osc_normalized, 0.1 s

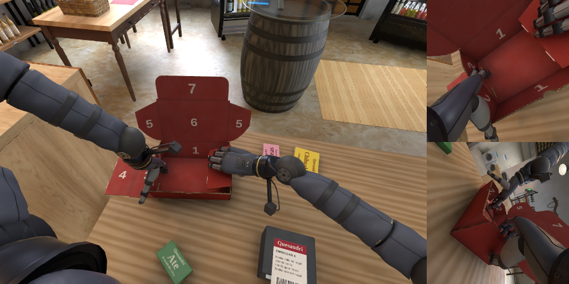R 482 117 856, 43 40 -81, -27 91 31, 59, tips 16 18 124, 19 95 124, 2 89 125, -13 77 122, -28 80 109. L 344 285 839, -44 -21 -87, -82 -29 49, 96, tips -17 15 114, 22 -134 104, 7 -133 102, -14 -135 101, -31 -125 84. Base. Head 20 50. Camera 116 24 1423, 61 22 -76, 34 -94 0

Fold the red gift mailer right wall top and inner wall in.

[0.000, 0.000, 0.000, 0.000, 0.000, 0.000, 0.08, 0.000, 0.000, 0.000, 0.000, 0.000, 0.000, 0.000, 0.000, 0.000, 0.000, 0.000, 0.000, 0.000, 0.000, 0.000, 0.000, 0.000, 0.000, 0.000, 0.000, 0.000, -1.00, 0.000, 0.000, 0.000, 0.000, 0.000, 0.000, 0.000, 0.000, 0.000, 0.000, 0.000, 0.000, 0.000, 0.000, 0.000, 0.000, 0.000, 0.000, 0.000, 0.000]
